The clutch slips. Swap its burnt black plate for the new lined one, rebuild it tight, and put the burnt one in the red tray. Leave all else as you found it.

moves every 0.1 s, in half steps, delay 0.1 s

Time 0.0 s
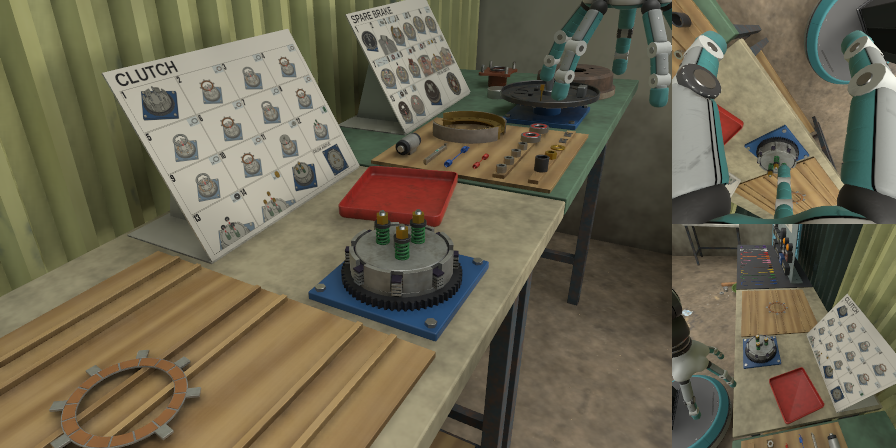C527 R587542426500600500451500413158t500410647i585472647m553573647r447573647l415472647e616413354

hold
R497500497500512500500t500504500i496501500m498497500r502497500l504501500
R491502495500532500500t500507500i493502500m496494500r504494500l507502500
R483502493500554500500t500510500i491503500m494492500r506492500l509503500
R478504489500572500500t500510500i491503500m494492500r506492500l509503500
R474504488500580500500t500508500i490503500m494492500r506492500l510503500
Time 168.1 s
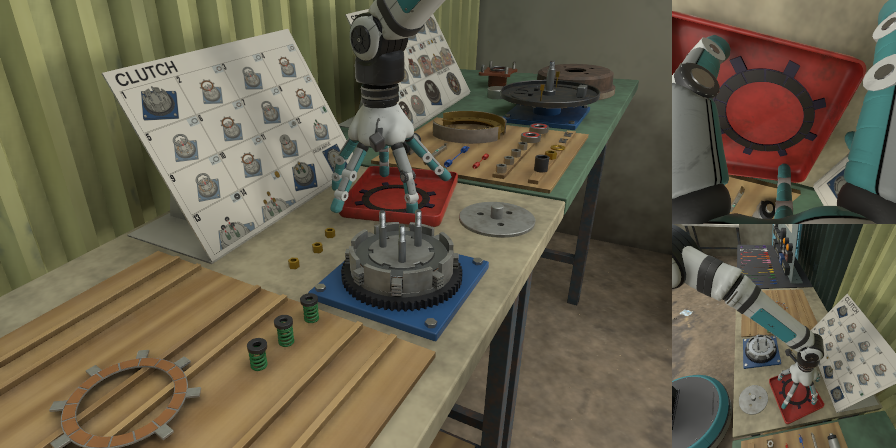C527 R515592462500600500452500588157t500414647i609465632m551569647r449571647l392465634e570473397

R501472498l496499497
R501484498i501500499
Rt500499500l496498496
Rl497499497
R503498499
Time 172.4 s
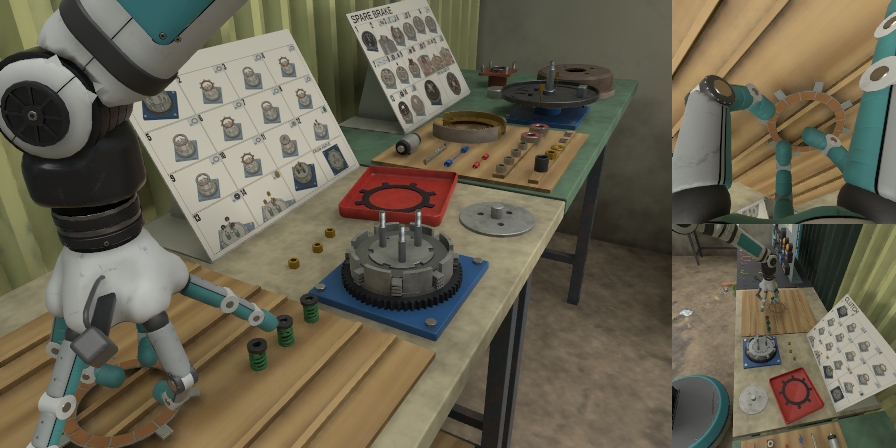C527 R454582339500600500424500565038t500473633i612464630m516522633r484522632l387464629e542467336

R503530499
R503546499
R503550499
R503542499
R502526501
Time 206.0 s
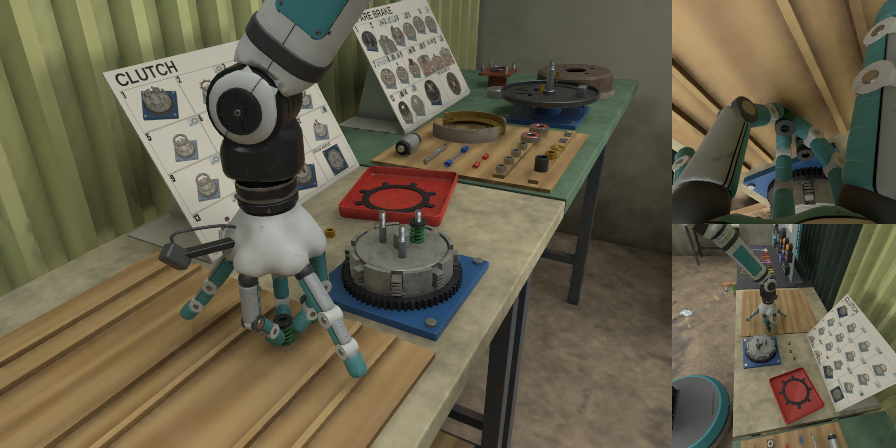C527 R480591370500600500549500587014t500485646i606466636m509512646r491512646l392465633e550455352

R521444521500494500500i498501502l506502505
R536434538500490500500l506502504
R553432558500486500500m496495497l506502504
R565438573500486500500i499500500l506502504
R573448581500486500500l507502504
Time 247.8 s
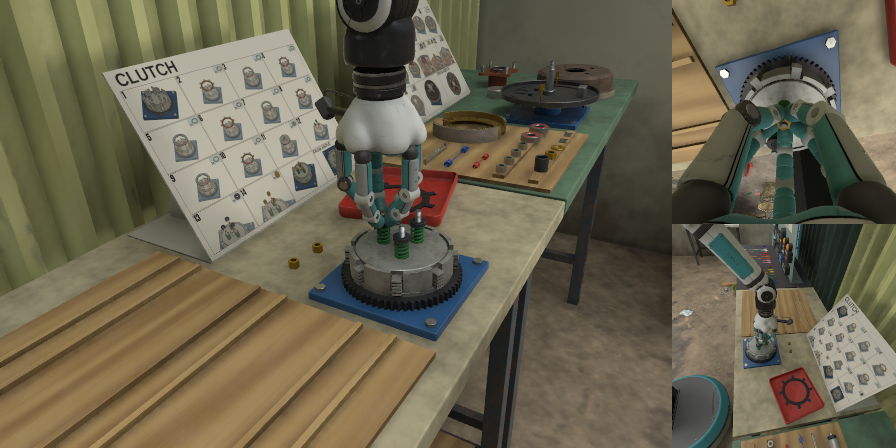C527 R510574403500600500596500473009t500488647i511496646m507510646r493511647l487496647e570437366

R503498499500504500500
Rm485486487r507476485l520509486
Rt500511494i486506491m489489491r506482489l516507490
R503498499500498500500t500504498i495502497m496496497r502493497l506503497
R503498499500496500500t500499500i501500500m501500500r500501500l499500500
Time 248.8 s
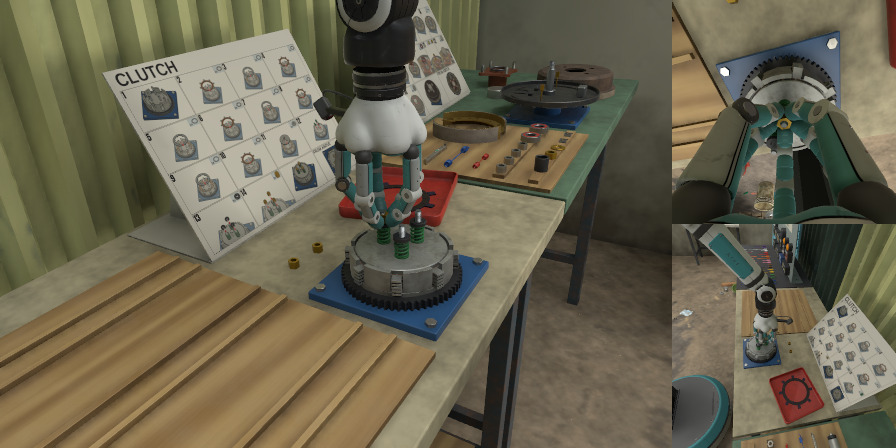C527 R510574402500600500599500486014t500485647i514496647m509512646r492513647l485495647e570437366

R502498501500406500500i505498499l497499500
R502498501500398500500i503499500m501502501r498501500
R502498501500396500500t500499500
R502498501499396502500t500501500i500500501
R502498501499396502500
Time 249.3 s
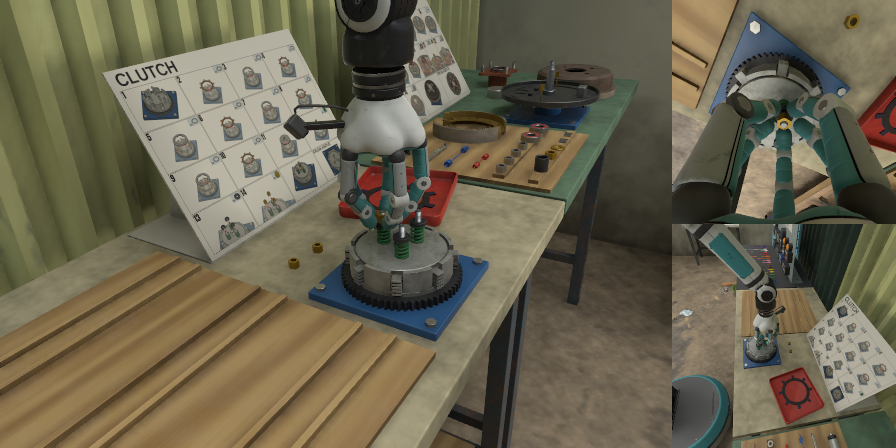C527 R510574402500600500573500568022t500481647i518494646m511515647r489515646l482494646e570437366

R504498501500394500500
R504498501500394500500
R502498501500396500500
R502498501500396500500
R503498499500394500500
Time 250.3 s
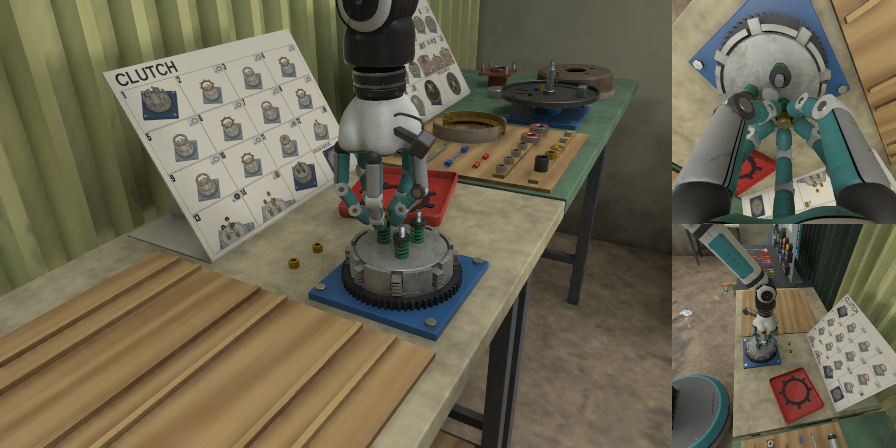C527 R510574402500600500410500545021t500482647i518494647m511515647r489515646l482494646e570437366

R502498501500394500500
R504498501500394500500
R502498501500396500500
R502498501500396500500
R503500499500396500500
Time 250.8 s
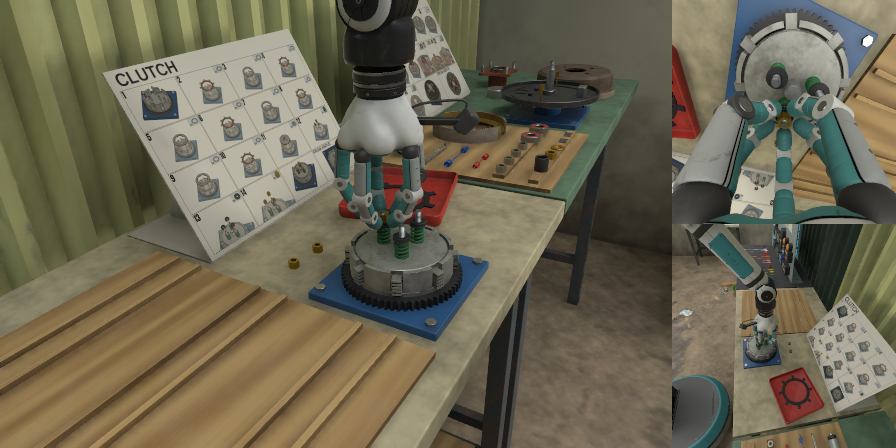C527 R510574403500600500412500452021t500482647i518494647m511515647r489515646l482494646e570437366

R503498499500394500500
R502498501500394500500
R502498501500396500500
R502498501499396502500
R502498501499396502500
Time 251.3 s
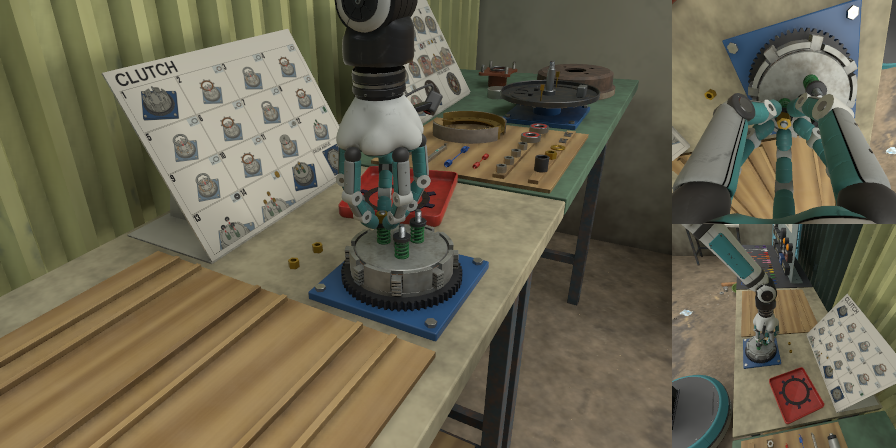C527 R510574402500600500490500400021t500482647i518494647m511515647r489515646l482494646e570437366

R504498501500396500500
R504498501500414500500
R502498501500454500500
hold
hold
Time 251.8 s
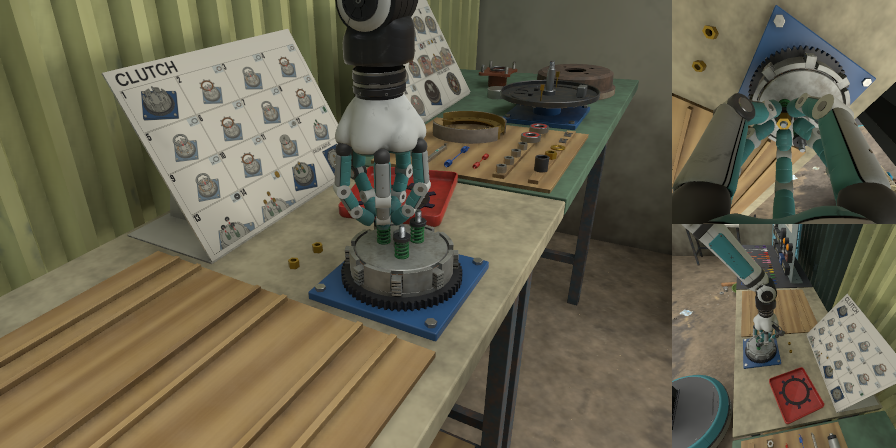C527 R510574403500600500556500417021t500482647i518494647m511515647r489515646l482494646e570437366

R503498499t500502500i498500500m499498500r500499500l501500500
R503498499500506500500t500505500i495501500m497495500r502497500l504501500
R502498501500512500500t500506500
R502498501499520502500t500506499i495502499m497495499r503496500l504501500
R503498499499538502500t500500499i494502499m496495499r503496500l505502500
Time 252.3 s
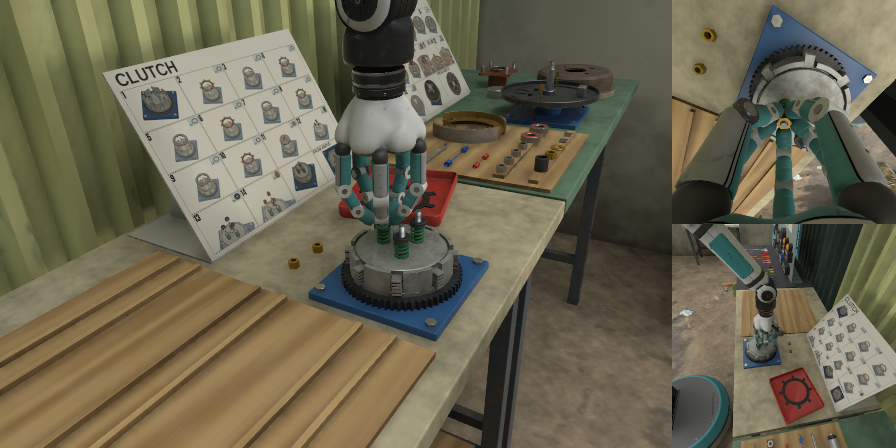C527 R510574403500600500550500414014t500486647i514495647m509512647r491513646l485495646e570437366

R503498499500558500500i499500499m499499499r503496500
R503498499500580500500t500505498i496501498m497496497r502497498l503501498
R502498501500598500500t500512495i489504493m492491493r506491493l511503493
R502498501500608500500t500516492i481507488m488485488r510485488l518505488
R502498501500610500500t500517490i480508486m486483486r511483486l521505486
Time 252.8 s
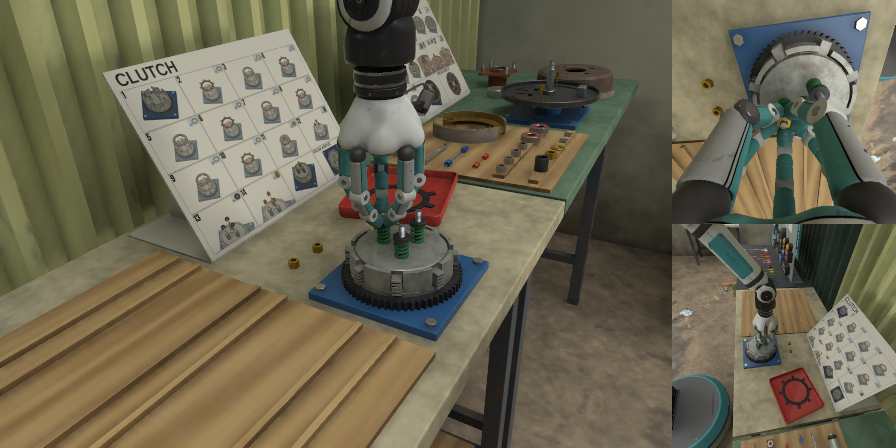C527 R510574402500600500484500401010t500487647i512496646m508510647r493511646l487496647e571437366

R502498501500608500500i481507487r510482487
R502498501500608500500
R502498501500608500500
R502498501500608500500
R502498501500610500500
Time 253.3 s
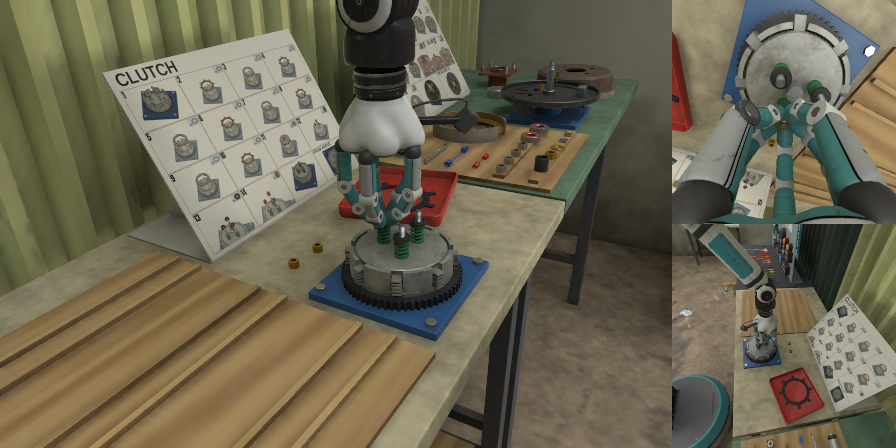C527 R510574402500600500408500460009t500488647i511496646m508509646r493511646l487497646e570437366

R502498501499610502500
R502498501499608502500
R502498501500608500500m487484487r509482487l521503486
R502498501500608500500
R502498501500610500500
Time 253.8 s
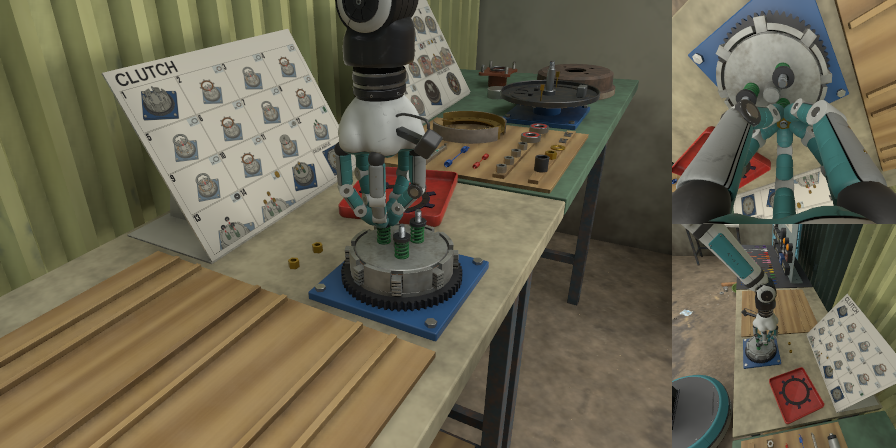C527 R510574402500600500417500556009t500488647i511496646m507509646r493511646l487496646e570437366

R504498501499610502500
R502498501499608502500
R502498501500608500500
R502498501500608500500
R503498499500608500500i482506488r508481487
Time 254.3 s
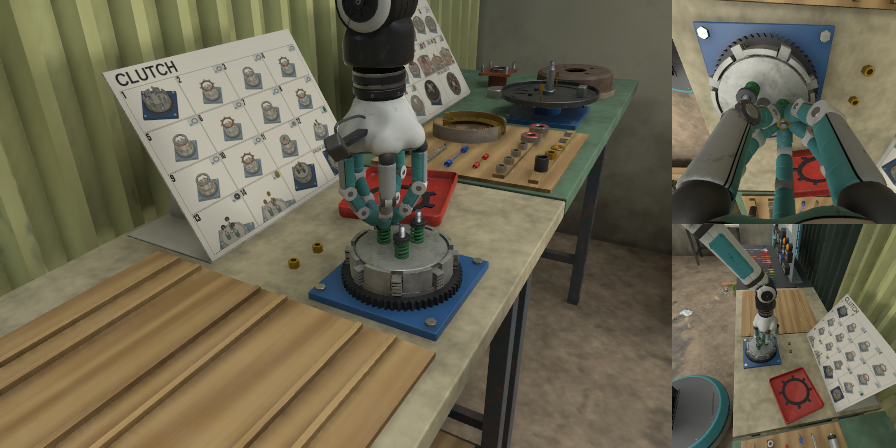C527 R510574402500600500502500600009t500488647i511496646m508509646r493511646l487496646e570437366

R504498499500610500500
R503498499500610500500
R503498499500608500500
R503498499500608500500
R503498499500610500500
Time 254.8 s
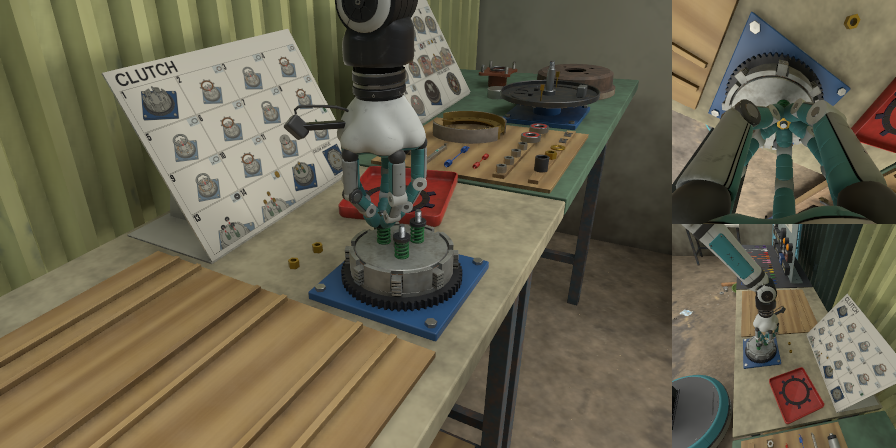C527 R510574402500600500585500552009t500488647i511496646m508509646r493511646l487496646e570437366

R503498499500610500500m486485488
R503498499500608500500
R503498499500580500500
R503498499500538500500
Rm486486488r507480487l521505486
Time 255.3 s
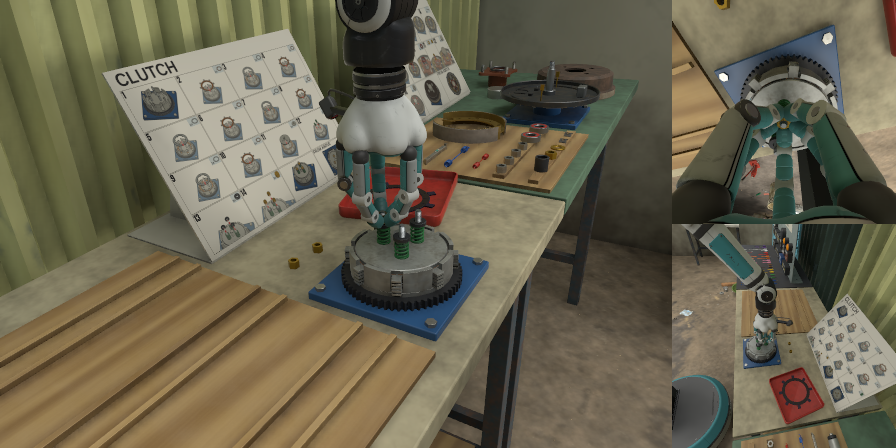C527 R511574402500600500595500470009t500487647i511496646m508509646r493511646l487496646e570437366

hold
Rt500515491i483506489r508482488
Rt500507496i492503495m493494495r503491495l510502494
R503498499499496502500t500499500i499500500m500499500r501500500l501500500
R503498499499492502500i501500500m500501500r500501500l499500500
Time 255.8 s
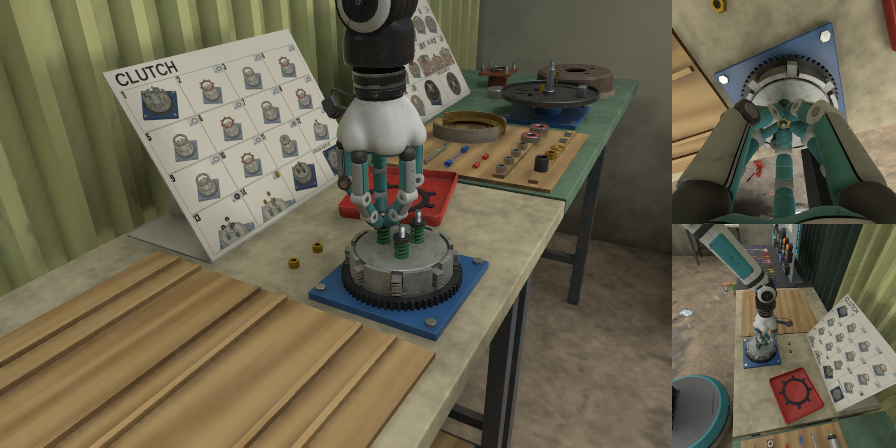C527 R511574402500600500595500469010t500487647i512495646m508509646r493511646l487496646e570437366

R502498501500488500500m501500500r499501500
R502498501500476500500t500500499i500500499m500500499l499500499
R502498501500458500500t500499499i501500499m501501499r499501499l499499499
R503498499500434500500t500496499i504499499m502503499r498503499l496498499
R503498499500410500500r498503500l497499500
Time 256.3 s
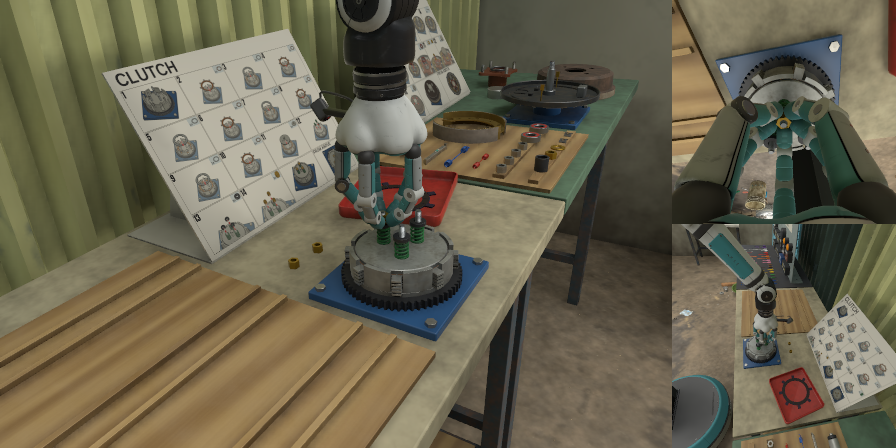C527 R511574402500600500600500494014t500484647i514495646m509511646r492513646l485495646e570437366

R502498501500396500500i503498499r499501500l498500500
R502498501499392502500i501499500l501500500
R502498501499392502500i500500501m500501501r499500501l501500501
R502498501500392500500m500501501l500500501
R502498501500392500500
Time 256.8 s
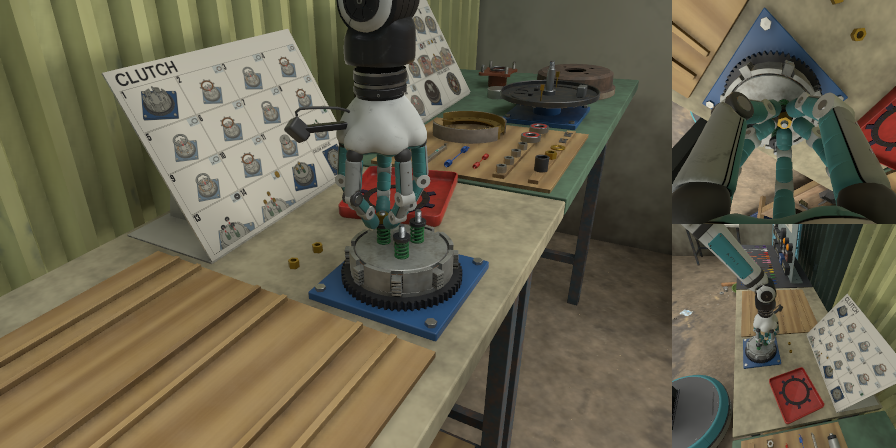C527 R510574402500600500563500578020t500481646i517494646m511514646r490515646l483494646e570437366

R502500501500392500500m500501500
R502498501500392500500
R502498501500390500500i501500500
R502498501500390500500
R504498501500392500500
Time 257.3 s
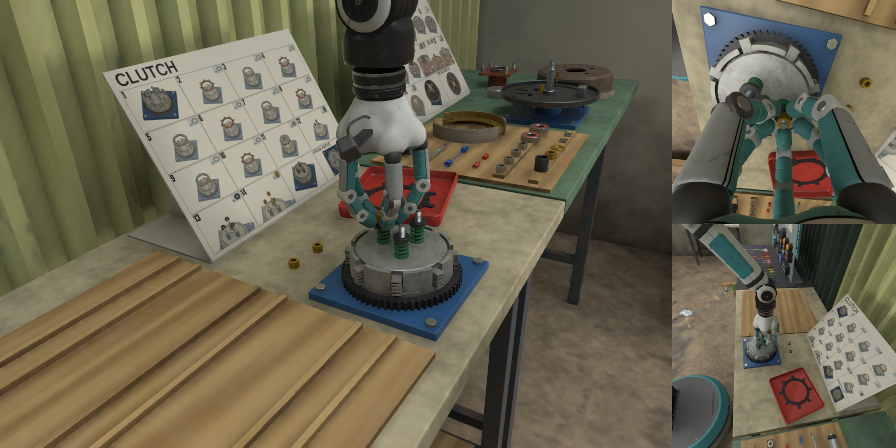C527 R510574402500600500468500595021t500481646i517494646m511515647r489515647l483494647e570437366

R503498499500392500500
R502498501500412500500
R502498501500454500500
R502498501500486500500
hold
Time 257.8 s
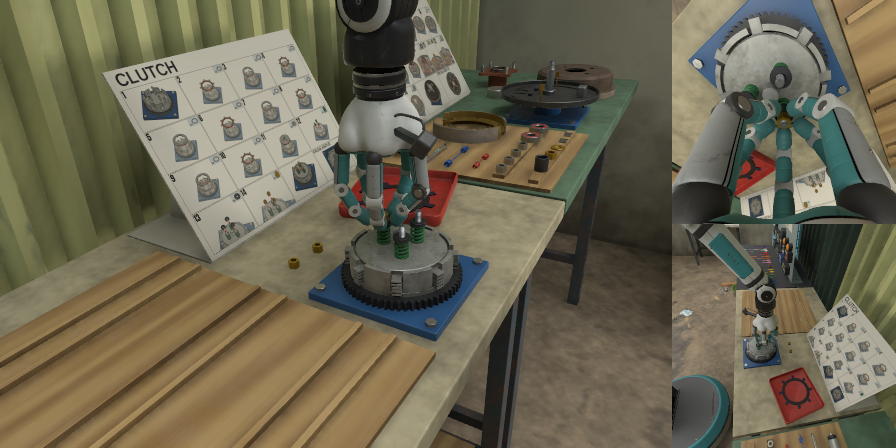C527 R510574402500600500414500551021t500481646i518494646m511515647r489515647l483494647e570437366

hold
R502498501500502500500t500502500i498501500m498497500r502497500l503501500
R504498501500506500500t500504500i496502500m497496500r503496500l505502500
R504498501499512502500t500504500m497496500r503496500
R502498501499520502500t500504500i495501500m497495499r503495499l505502499
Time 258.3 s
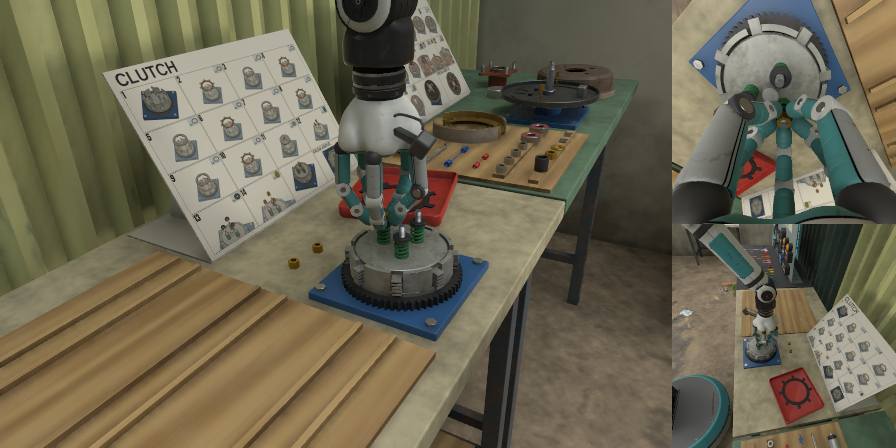C527 R510574402500600500416500554015t500484646i516495647m509513647r491512647l485495647e570437366

R503498499500538500500t500504500i495501500m499499499r501499499l506502499
R503500499500556500500t500501500i499500499m498499499r501498499l501500499
R503500499500576500500t500505496i492504494m493492494r506491494l509502494
R502500501500590500500t500511493i484507489m488484489r511484489l518504489
R502498501500596500500t500515490i479509485m485480484r514480484l523506484
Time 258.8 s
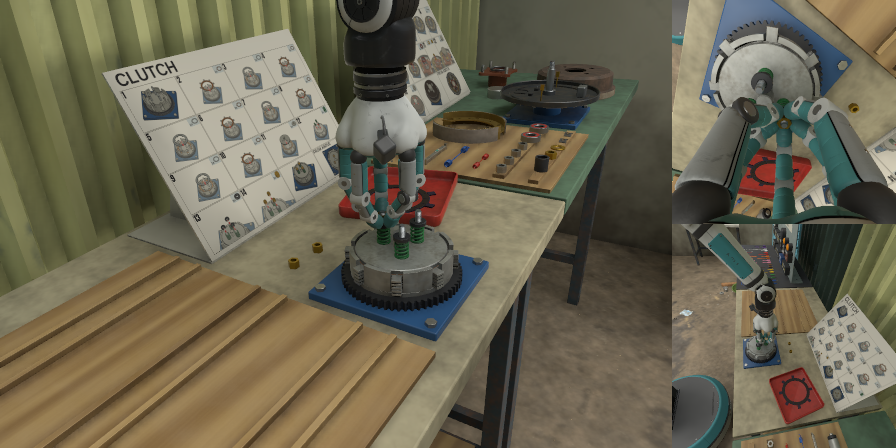C527 R510574402500600500451500587011t500486646i513495646m508511647r493511647l488497646e570437366

R502498501500598500500m486482485r512481485l522505485
R503498499499598502500r511481486l521503486
R503498499499596502500t500512493i484509489m486488489r507483489l519500489
R503496499500596500500t500510495i487510491m486491491r503483491l519495490
R503496499500598500500t500511493i486513489m483491489r503480489l522493488
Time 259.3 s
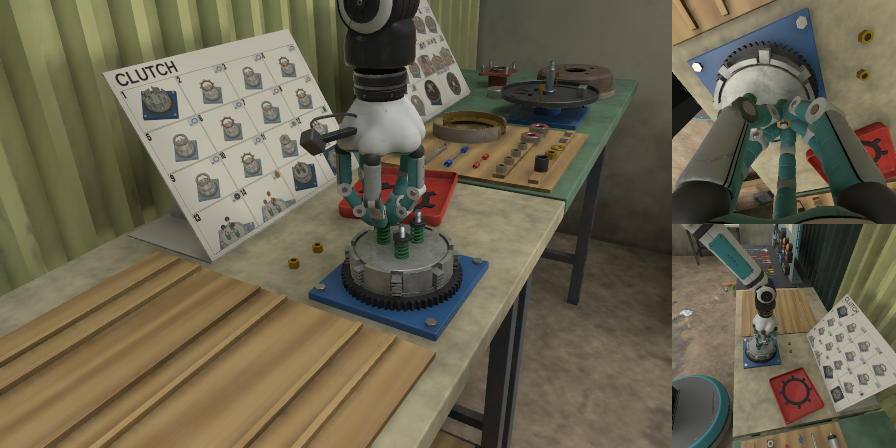C527 R510574402500600500537500593009t500487645i511493645m510506646r497512646l487502646e570437366

R503498499500598500500t500513492i484514487m482489487r504478487l524493486
R502498501499598502500t500514491i483514486m481488486r505477486l525494485
R502498501499596502500m481489487l525493485
R501498498500594500500r504478486l526492484
R501498498500588500500
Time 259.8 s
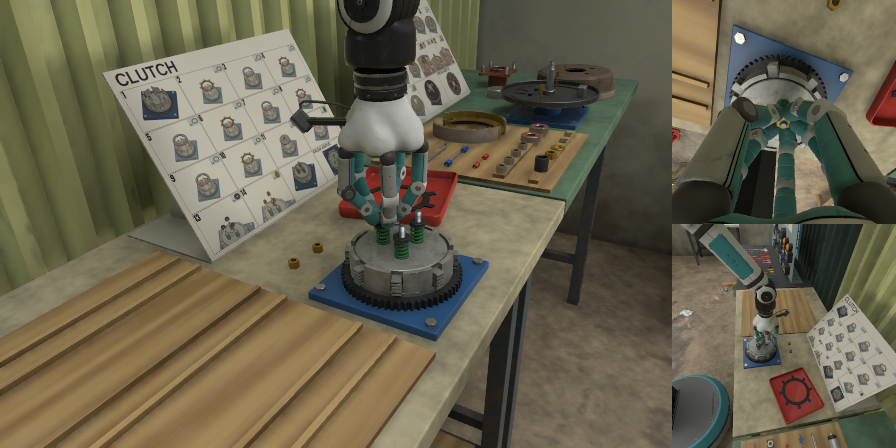C527 R511574402500600500595500530008t500487645i512495645m509507646r496511646l487499646e570437366

R500498500500580500500m481489487r504477486l526492484
R500498500502566501500
R500498500502552501500i483513487m481490487r504477486l526491484
R500498500502530501500
hold
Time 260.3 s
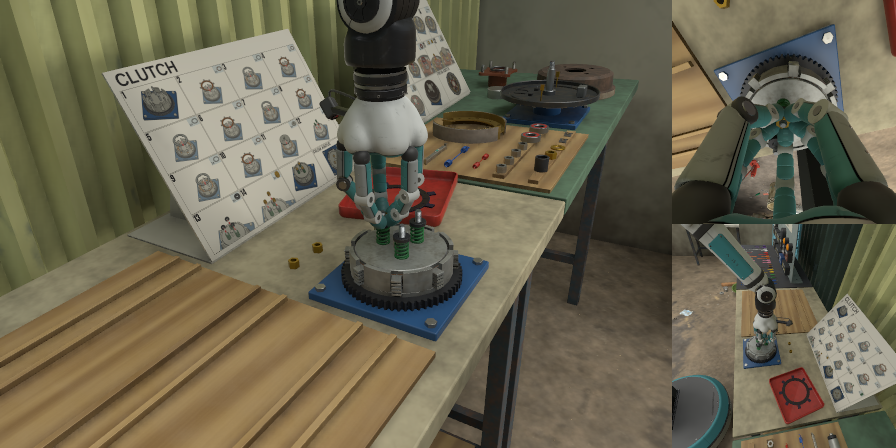C527 R511574402500600500595500470008t500486646i512497645m508508645r495510646l486499646e570437366

Ri483511487m482490488r504478486l528490483
hold
R502498501500500500500i483508488m485489489l527494484
hold
hold
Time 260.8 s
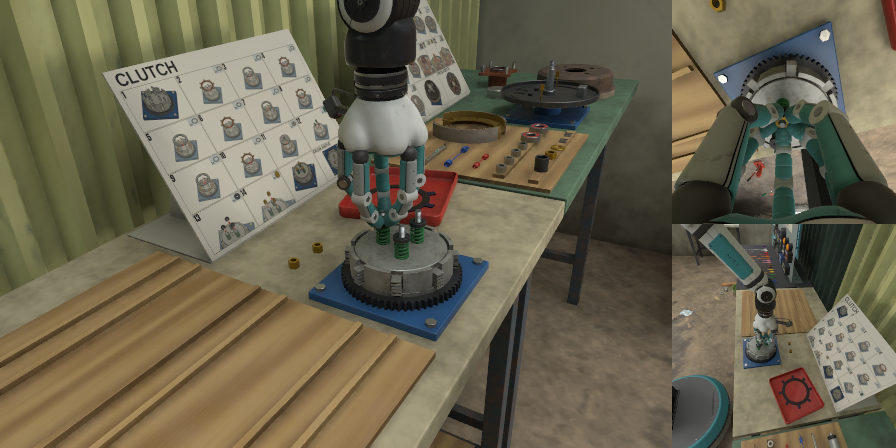C527 R511574402500600500595500468008t500486646i512499645m504510645r493509646l487494647e570437366

Ri483506488m488488489l527497483
R502498501
Rt500516490i483505489m490488490r506480487l527498483
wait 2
Rt500516491i484504490m492488491r507482488l526501484
Rt500508496i492502496m497494496r502491495l513500494
Rt500499500i500501500m501500500r499500500l501500500
Ri501500500m501501500r498500500l499500500
Rm501501500r498500500
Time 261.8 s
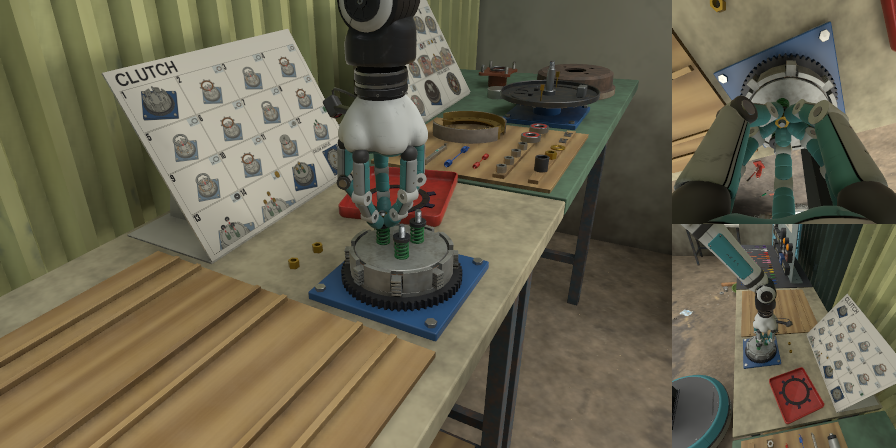C527 R511574403500600500595500469011t500484647i513498646m506511646r492510647l485495647e571437366

Rt500499499i501500499r498500499l500499499
Ri501500499m501501499r499501499l499499499
Rt500496499i504499499m502503499r498503499l497498499
Rt500497500i503499500
Rm502503501
Rt500500501i502498502m503503502r499503501
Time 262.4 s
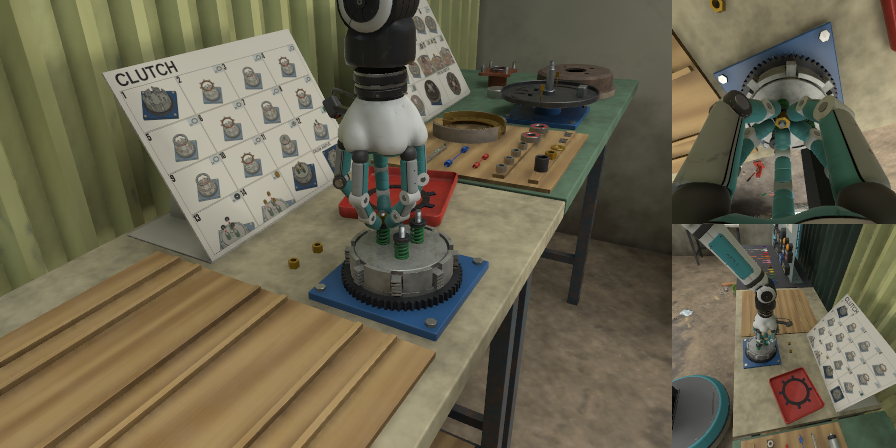C527 R511574403500600500595500468019t500480646i516497645m508514645r489513646l482493646e570437366

R503490499t500500501l499501501
R500476500i502498502m503501501r500502501
R491464501499488502500i501498500l500501500
R481460507500468500500i501499500r500501500
R458476514500442500500
R430502524500422500500
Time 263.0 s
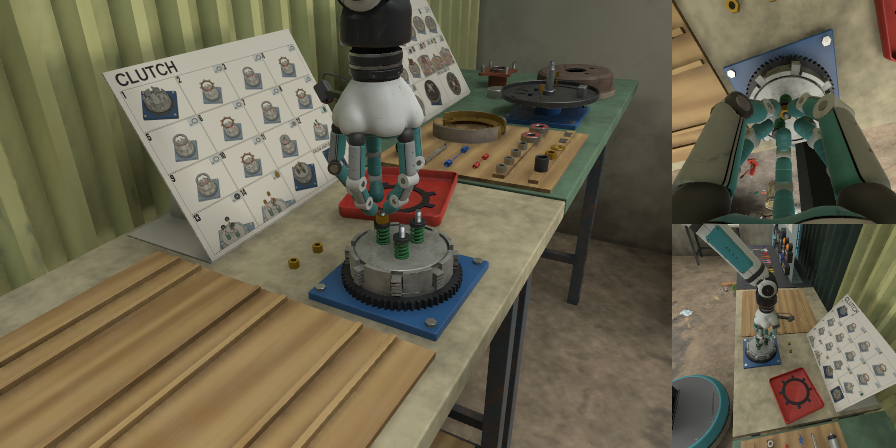C527 R509568403500600500598500479023t500480647i518494646m511516647r488515647l481494647e572435365

R411528529500414500500
R407542530500414500500
R418548529499418502500
R432552525499422502500
R451546516501438503500
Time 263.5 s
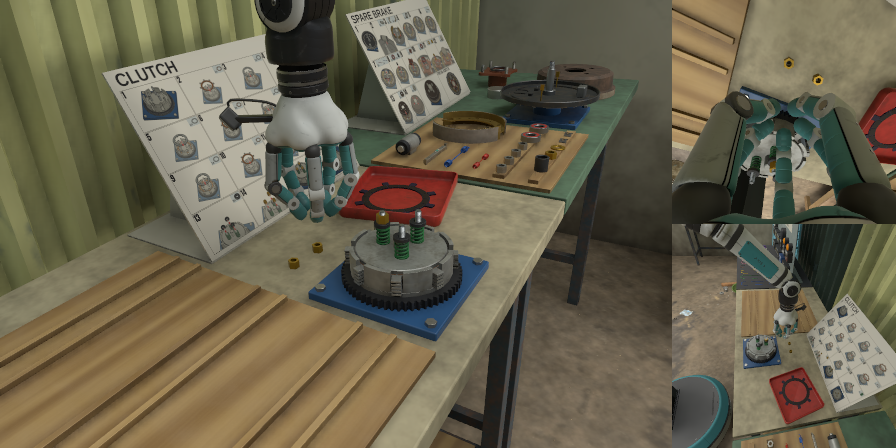C527 R487575410501600500586499551023t500480647i519494646m512516647r488516646l481494646e559453370

R472536508501458503500
R490520505501478503500
R499508502499492502500
R502500501499498502500
hold
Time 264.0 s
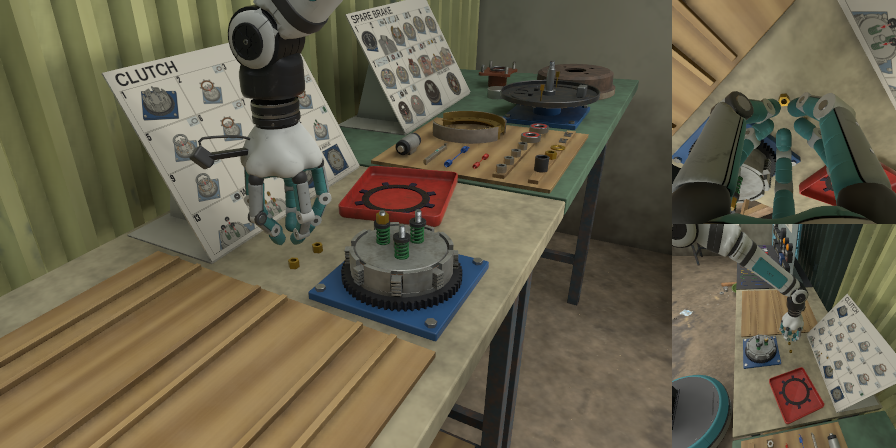C527 R479584413500600500563500577023t500480647i519494646m512516647r488516646l481494646e553464372

hold
R502508501
R504524501
R504538501
R504544501
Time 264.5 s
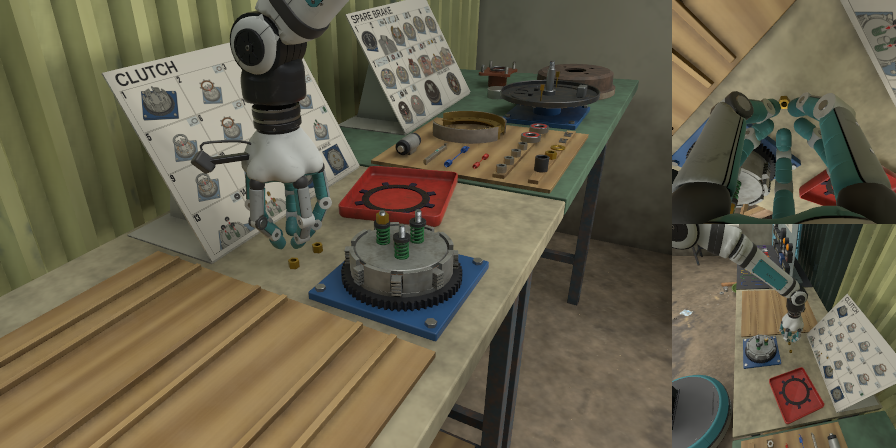C527 R479586413500600500563500577023t500480647i519494646m512516647r488516646l481494646e553465372

R503538499
R502526501
R502512501
hold
hold
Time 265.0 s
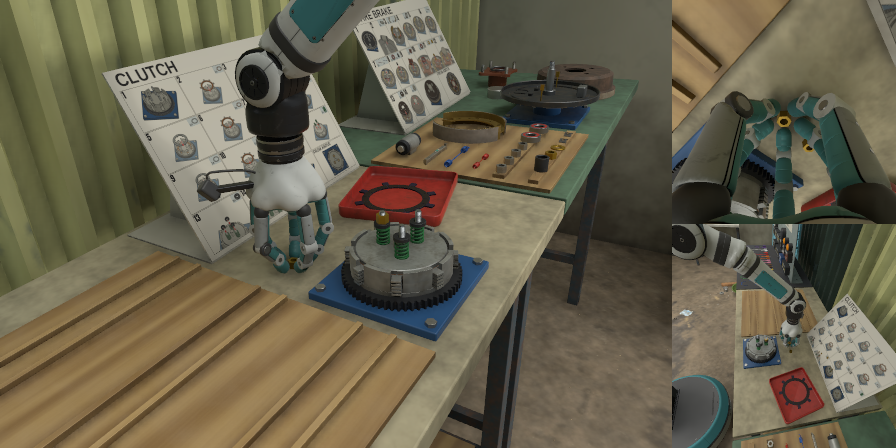C527 R479595413500600500563500577023t500480647i519494646m512516647r488516646l481494646e551471373

hold
Rt500504500i496501500m498497500r502497500l503501500
Rt500505500i495501500m497496500r503496500l504502500
Rt500505500m497496500l505502500
Rt500505500i495502500m497495500r503496500l505502500
Rt500505500i495502500m497495500r503496500l505501500
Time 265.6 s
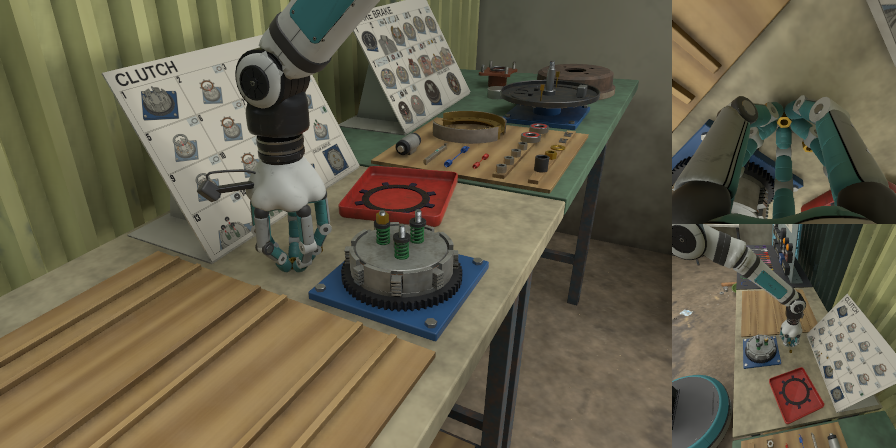C527 R479595413500600500563500577014t500485647i515495647m509512647r491512647l485495647e551471373

Rt500500499i495502500m499499500r501499500l501500500
Rt500504498i495501497m496495497r503496497l505502497
Rt500508495i490503493m493490492r507491493l511503493
Rt500512494i485504490m490486490r510487490l516505490
Rm490487490
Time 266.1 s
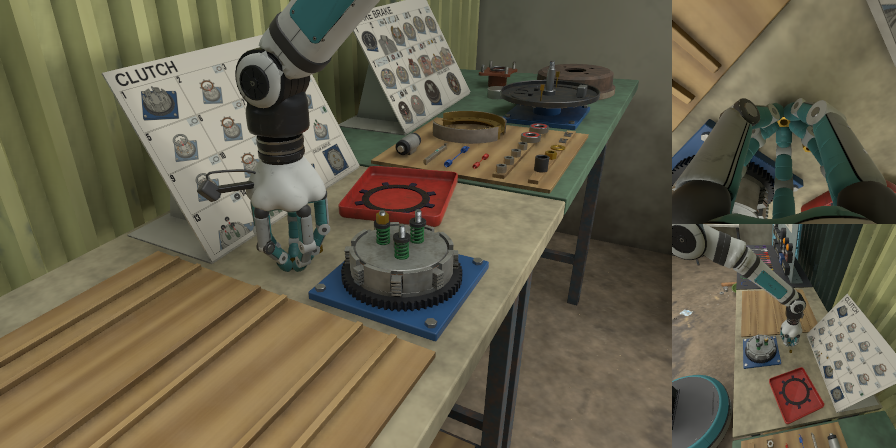C527 R479595413500600500563500577010t500487647i512496647m508510647r492511646l487496647e551471373

R504488499500498500500t500511494
R504472499500492500500r508488492
R507458498500468500500m491488491l516503491
R512452495500438500500
R518452491500414500500
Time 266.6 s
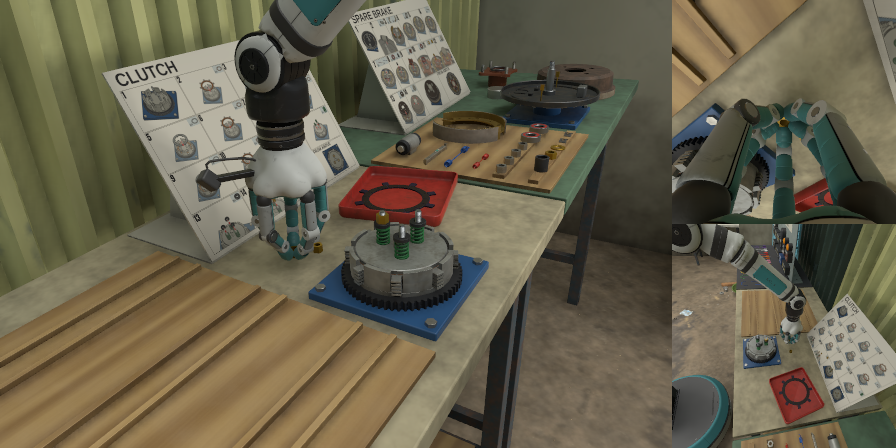C527 R480589412500600500550500587010t500487647i512496646m507510647r492511646l487496647e552467373

R523454488500400500500
R527458487500392500500
R529460486500390500500
R534464483500392500500
R537466482501392498500
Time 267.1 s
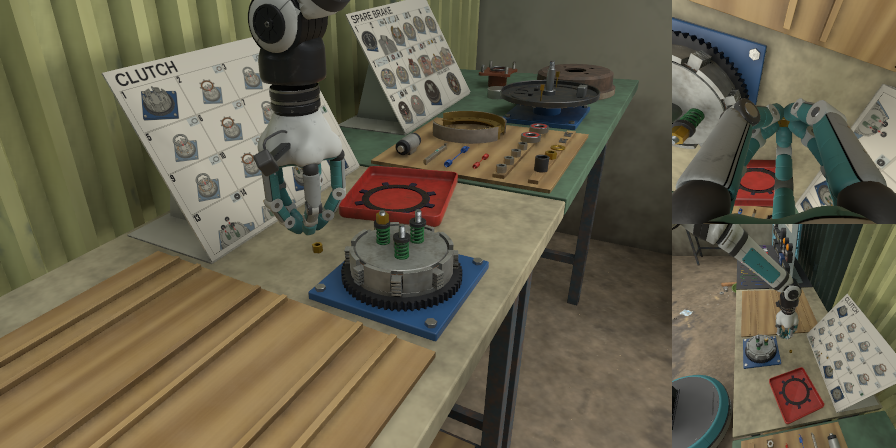C527 R486578409499600500459499591010t500487647i512496646m507510647r492511646l487496647e557455370

R539468481501392498500
R540470479498392499500
R540472479498392499500i486504491r507487492
R542474480501390498500
R543478478501390498500
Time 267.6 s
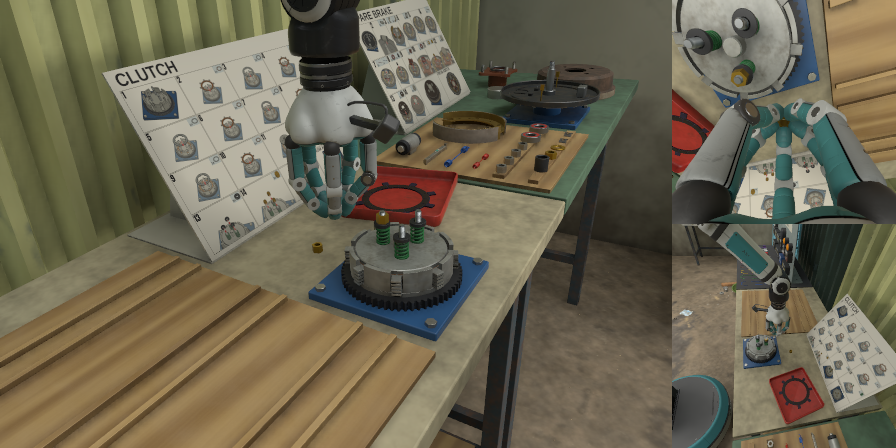C527 R496570403499600500401499515010t500487647i512496646m507510647r492510646l487496647e565443366

R543480478500392500500
R540482479500392500500
R539486481500392500500
R538490480499390497500
R537494482499390497500
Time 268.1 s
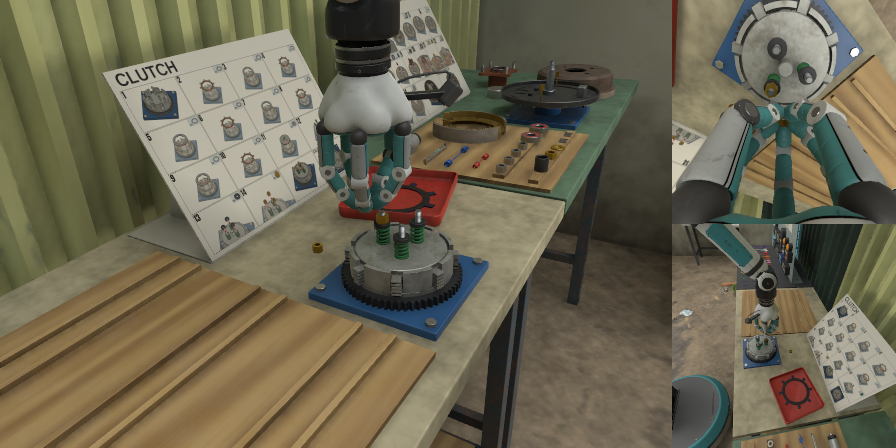C527 R507566397499600500434500425010t500487647i512496646m507510646r492510646l487496647e572434362

R532496485500392500500
R529500486500392500500
R525502487500396500500
R522506490500402500500
R517510493500420500500t500512493i486503492l517503490
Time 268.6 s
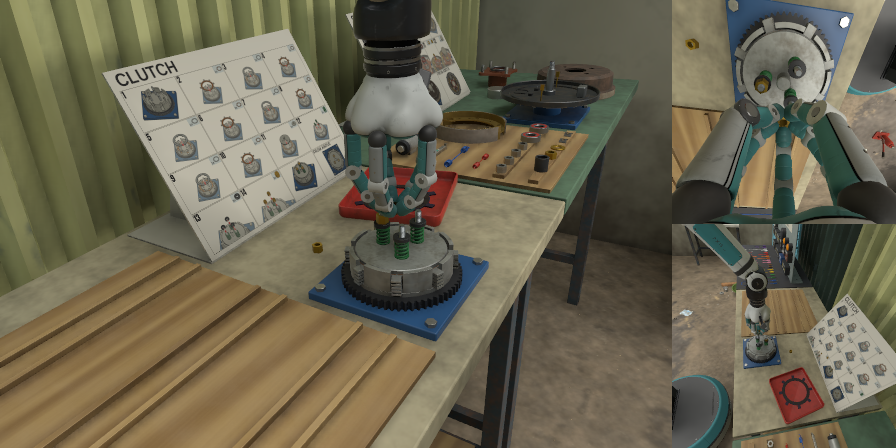C527 R514567393500600500526500403010t500487647i512496646m507510646r492510646l487496647e576430359

R511514497500444500500
R507512498500468500500
R504504499
hold
hold
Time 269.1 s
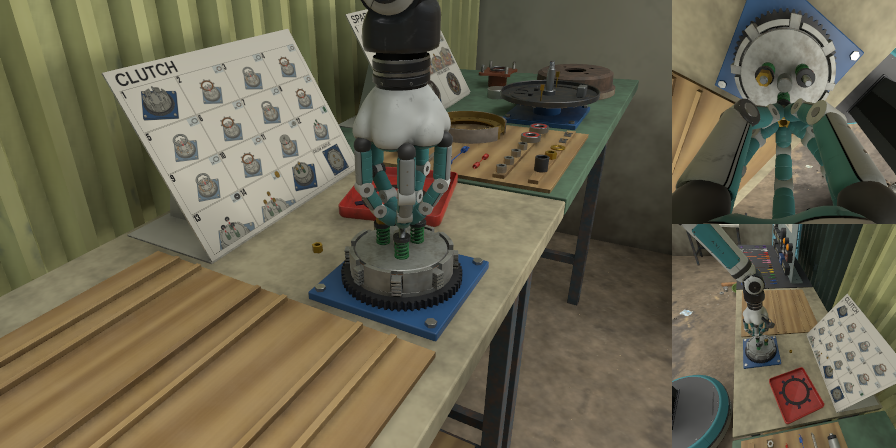C527 R516569392500600500559500419010t500487647i512496646m507510646r492510646l487496647e575430360

hold
R502502501
R502506501m492489492r507488492
R504508501500498500500
R504508501
R504508501
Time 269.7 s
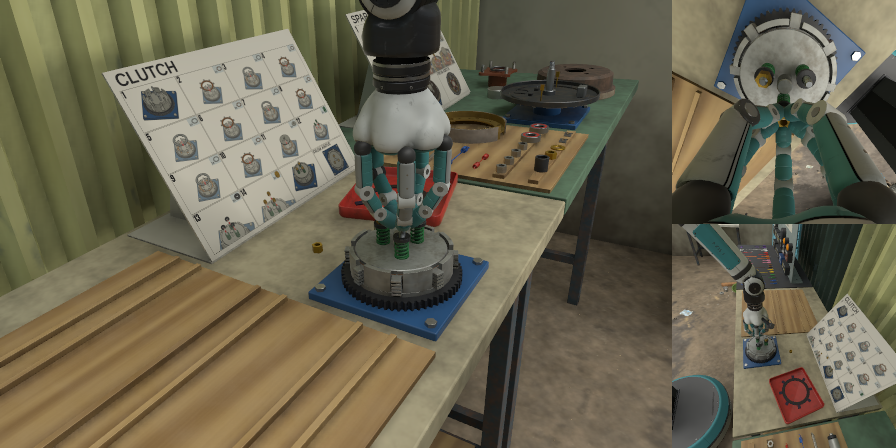C527 R516570392500600500559500419010t500487647i512496646m507510646r492510646l487496647e575431360

R502508501
R502508501
R502508501
hold
hold
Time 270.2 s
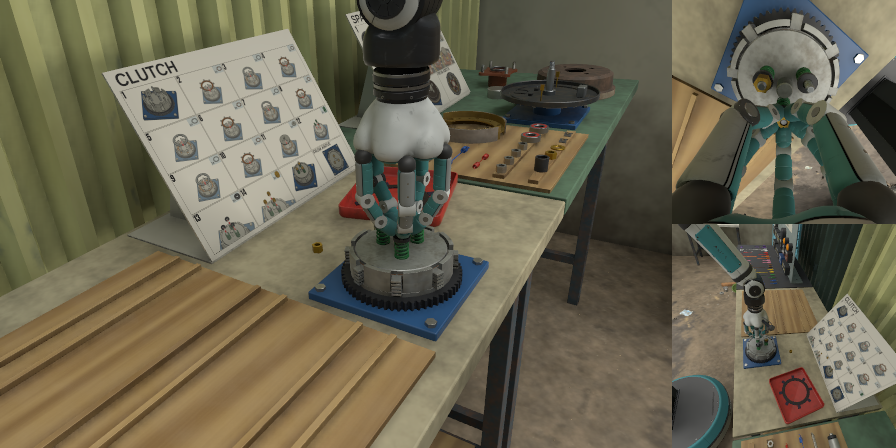C527 R516573393500600500559500420010t500487647i512496646m507510647r492510646l487496647e574432361

R502498501
hold
Rt499512493i486502491m493489492
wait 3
R503500499499516502500t499513492i484502490m492487491r508487491l518504488
R503500499499534502500t499514492i483502490m491486491r509486490l519504488
R504498501500556500500t499514492
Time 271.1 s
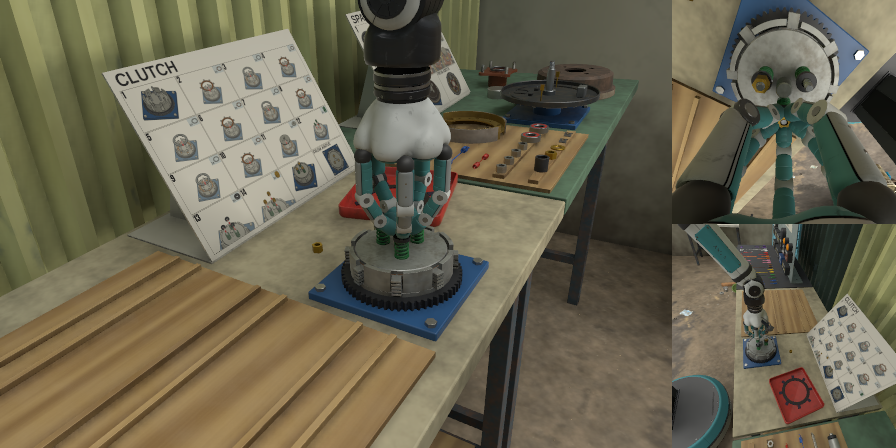C527 R516573392499600500553500415010t500487646i512496646m508510646r493511646l487496646e574432361

R502498501500576500500i483504489
R502500501500592500500t499514492i484505490m489488490r507484490
R502498501500602500500
R502498501498606499500
R502500501500606500500
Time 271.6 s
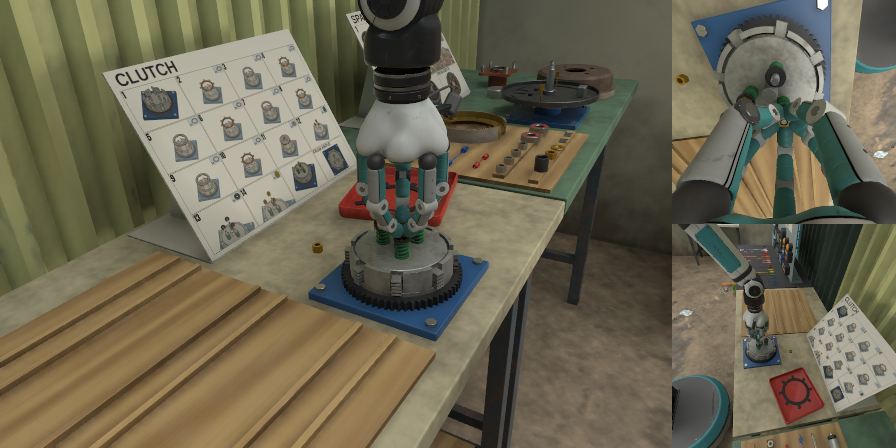C527 R516573392500600500478500403009t500487646i511495646m509509646r494511646l487496646e574432361

R502500501500606500500t499514492i484506490m488489491r505484490l520502488
R502498501500606500500
R502500501500606500500
R502500501499606502500
R502498501499606502500
